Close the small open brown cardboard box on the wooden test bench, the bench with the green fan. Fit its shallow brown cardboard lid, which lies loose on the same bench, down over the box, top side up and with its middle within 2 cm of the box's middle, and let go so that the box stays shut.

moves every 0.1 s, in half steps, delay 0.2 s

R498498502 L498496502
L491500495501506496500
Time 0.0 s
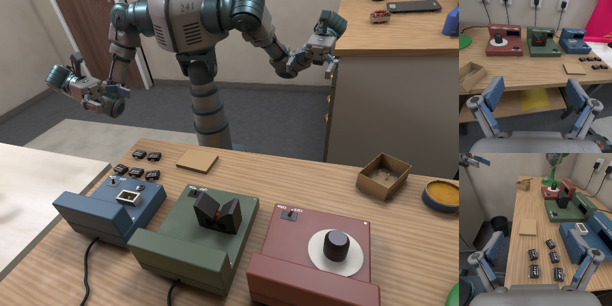C538 R410580419587522455457488411096e359622501 L544580427448525418415492551096e548615529

L481504485502516490500
L470506474502524486500
L461508467503528481500
L451510467503528481500
L443510468503528481500
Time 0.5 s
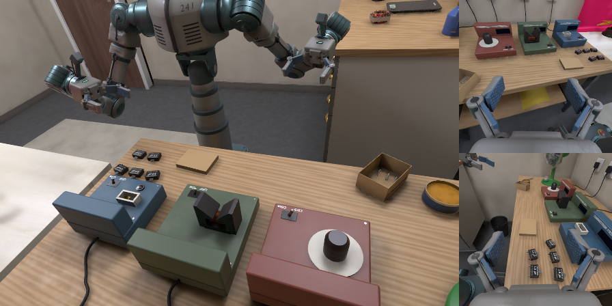C538 R410580419586522455457488411096e359622502 L537582420437534430425500567096e558613521

L437512471503528481500
L431512474503530481500
L428514477503530479500
L426514479503528479500
L424514481503528481500
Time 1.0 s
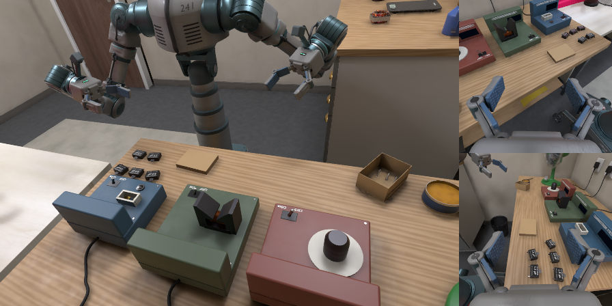C538 R410580419586522455457488411096e359622502 L520586412428547449446509583096e572606504

L425516483503530481500
L425518485503530481500
L427518485503528481500
L429518486503528481500
L429520488503530481500
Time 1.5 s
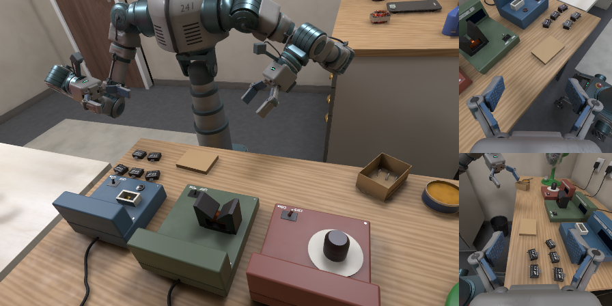C538 R410580419586522455457488411096e359622502 L500592406427562471473512595096e583591478

L440520491502526484500
L459514494502518490500e504412431
L471510496501514492500e492444447
R501496504 L473510494501512492500e481492452
L466514491503516491500e457552446
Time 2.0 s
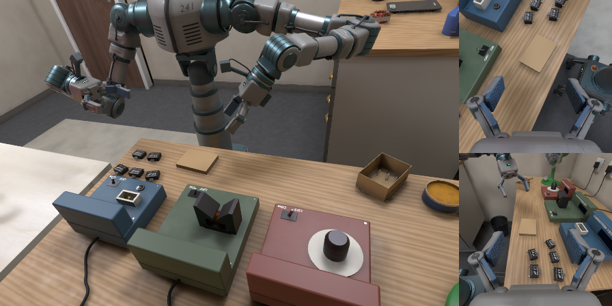C538 R410580419586522455457488411096e359622502 L485598402433574490498512599096e586567455

L450522491502522488500
L442530491501528482500e413582422
L440532491503530479500e409558423
L444534492503530481500
L448538494503528481500
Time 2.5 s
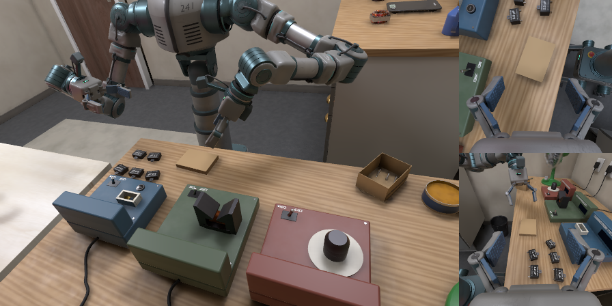C538 R410580419586522455457488411096e359622502 L472605399443582506521507598096e568584437

L457538496502524484500
L469532499502520486500
L482520501500514490500
L492506501
hold
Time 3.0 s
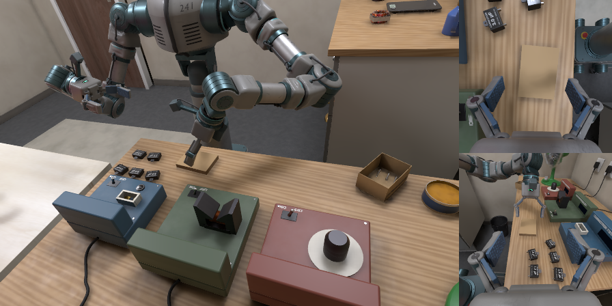C538 R410580419586522455457488411096e359622502 L462615397458589519542500591096e551590426

hold
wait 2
L500496502
L501494504
hold
hold
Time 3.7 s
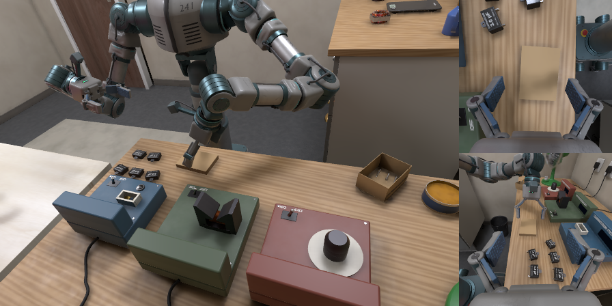C538 R410580419586522455457488411096e359622502 L462615397459589519542500591096e551590426

hold
L493508509500502500500
L489520518500504500495
L489528518500504500500
L492528511
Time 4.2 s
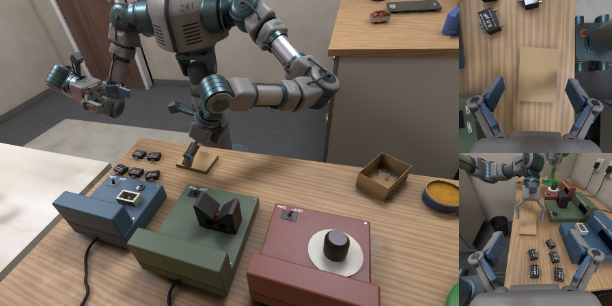C538 R410580419586522455457488411096e359622502 L461617399459589520543500590095e551592426

L495524507500502500500
L499514504
L499506504
hold
hold
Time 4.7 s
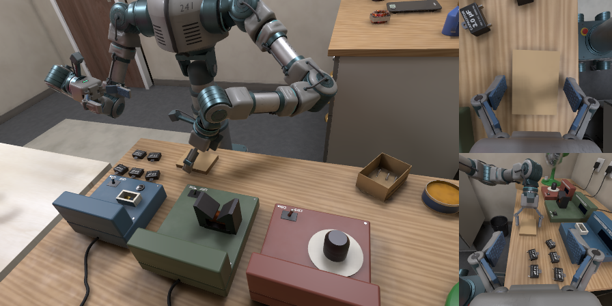C538 R410580419586522455457488411096e359622502 L460623400459589520545500589091e550594428

L500496502500500500481
hold
hold
hold
hold
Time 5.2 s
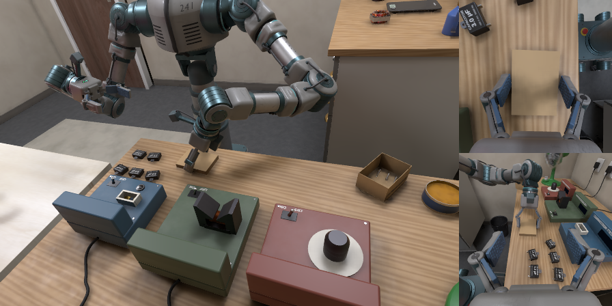C538 R410580419586522455457488411096e359622502 L460623400459589521545500589073e550594428

hold
L506468499
L516436496500498500500
L536422486500488498500
L559424475498476498500
L576436468498470498500
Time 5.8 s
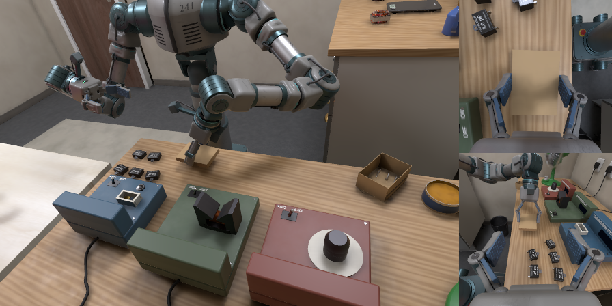C538 R410580419587522455457488411096e359622502 L464612398459589519541500591073e553589426

L588452465497470496500
L595466461497470496500
L597476459498470498500
L597482459497468496500
L599488461497468496500
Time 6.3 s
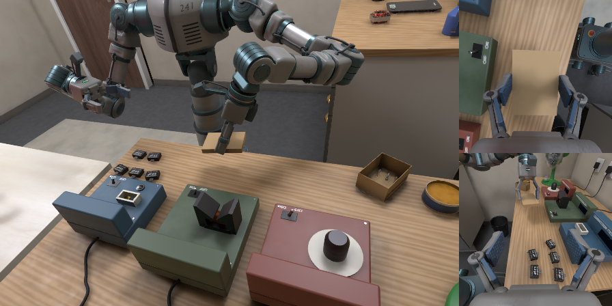C538 R410580419587522455457488411096e359622502 L488601388457590504513502599073e571576435

L599492461497470496500
L597496459495470497500
L597498459495468497500
L599500461497468496500
L599504461497470496500
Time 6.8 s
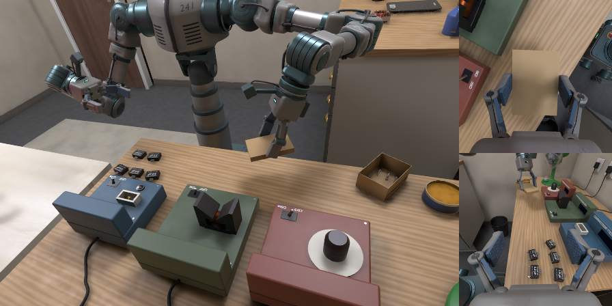C538 R410580419586522455457488411096e359622502 L516600377460591489483504598073e584560448

L599508461495470497500
L599510461495470497500
L599510461495468497500
L597512461495468497500
L594514464497470494500
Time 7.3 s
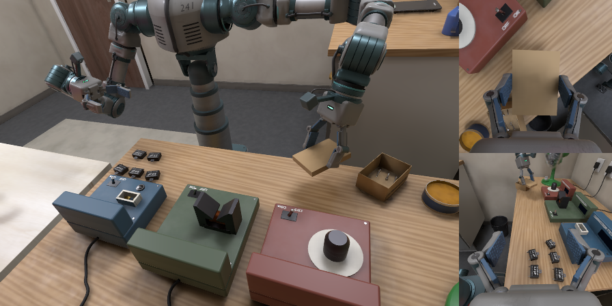C538 R410580419586522455457488411096e359622502 L548604364468591475452507587073e588547455

L580512468497474496500
L561512477497480496500
L531506491497488496500
L506500501
hold
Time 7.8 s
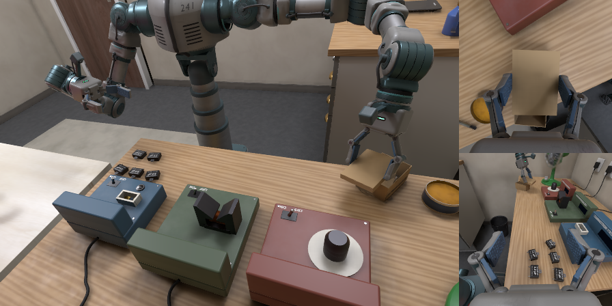C538 R410580419586522455457488411096e359622502 L564607358475592468437510577073e588547455

hold
L498496502
hold
L510500513500504500500
L529506528498508502500
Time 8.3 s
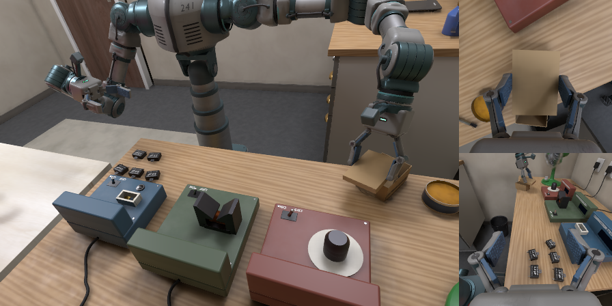C538 R410580419586522455457488411096e359622502 L564607358476592468438510577073e588548455

L540508534
L537506531
L528508522
L518508511
L513508506
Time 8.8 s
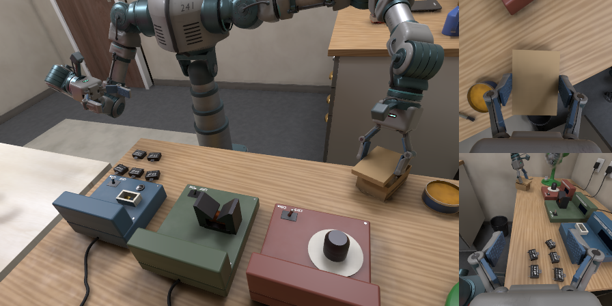C538 R410580419586522455457488411096e359622502 L573610364474591468440510579073e589537459

L511504504
L509498503502500502500
L506498501503500506500
L506502501501500508500
L506504501503500510500
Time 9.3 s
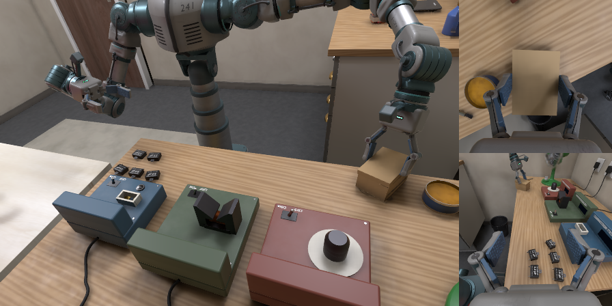C538 R410580419586522455457488411096e359622502 L576612365472591470440508579073e589539459

L504504501504500512500
L502504502504500512500
L500504502501500508500
L499504504
L499504504500500500500
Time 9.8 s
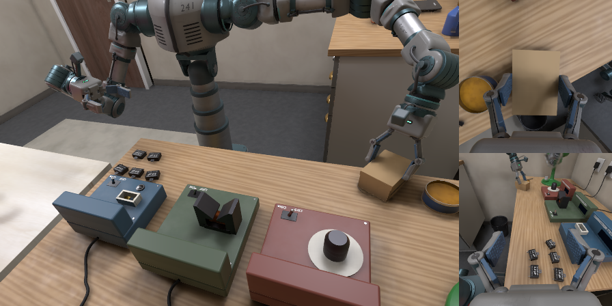C538 R410580419586522455457488411096e359622502 L577615364463588472439500580073e589544457

L499504504
L498502502
hold
hold
L498498502500500500517
hold
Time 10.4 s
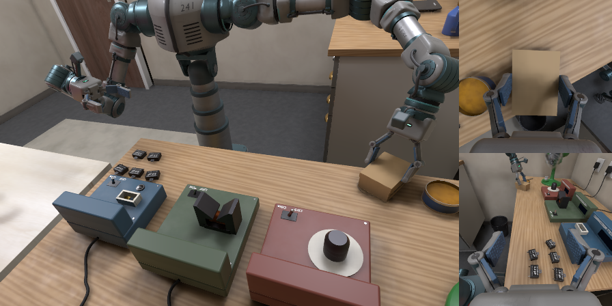C538 R410580419586522455457488411096e359622502 L577616364463589472440500580073e589544457

hold
hold
hold
hold
L499484504
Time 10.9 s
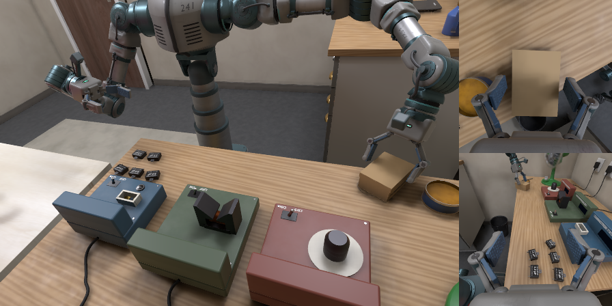C538 R410580419586522455457488411096e359622502 L577616364463589472440499580090e589545457

L497464507
L494442513500500500506
L487428524
L481424535
L477426546
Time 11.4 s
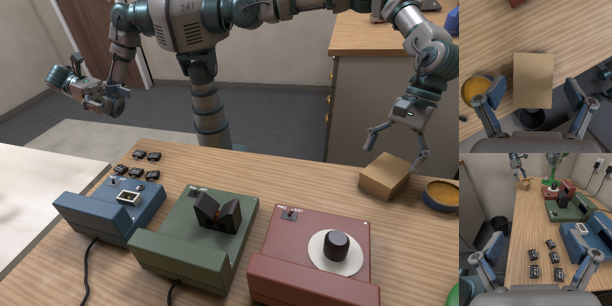C538 R410580419587522455457488411096e359622502 L575604367463589472439500580096e589536460

L475436548
L477452546
L483470533
L492486515
hold
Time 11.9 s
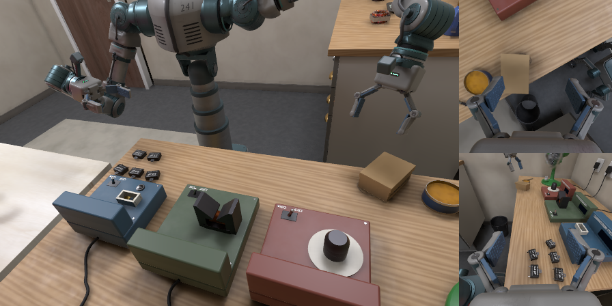C538 R410580419587522455457488411096e359622502 L570591377463589472439500579096e588521470

hold
hold
hold
hold
hold
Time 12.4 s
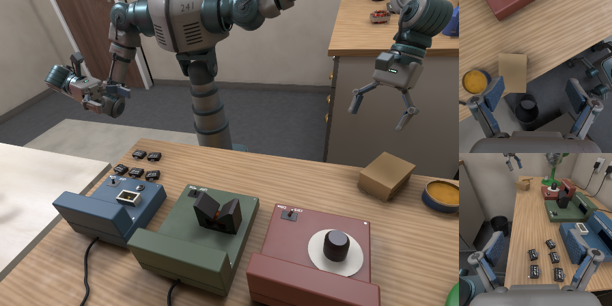C538 R410580419586522455457488411096e359622502 L570591377463589472440499580096e588521470

hold
hold
hold
hold
hold
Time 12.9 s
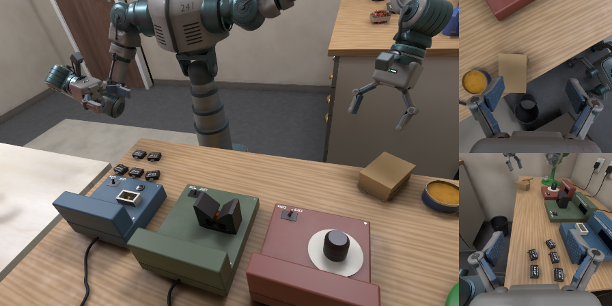C538 R410580419586522455457488411096e359622502 L570591377463589472440499580096e588521470

done
